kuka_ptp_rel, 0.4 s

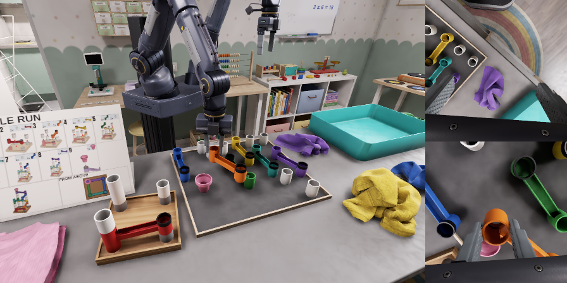R joints -4 45 -29 97 1 37 46, 453 -318 907, 0 1 -100, 89 45 0, 34. L joints -27 25 -4 85 -17 80 28, 431 100 1178, 0 0 -100, 0 100 0, 110. Torso joints 590. Base. Camera 794 -842 1298, -48 72 -50, 83 56 1

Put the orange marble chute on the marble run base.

R: PTP_REL {A1 6.36, A2 -1.47, A3 4.27, A4 -2.79, A5 -4.79, A6 1.76, A7 -15.88}
R: GRIP(29.4)
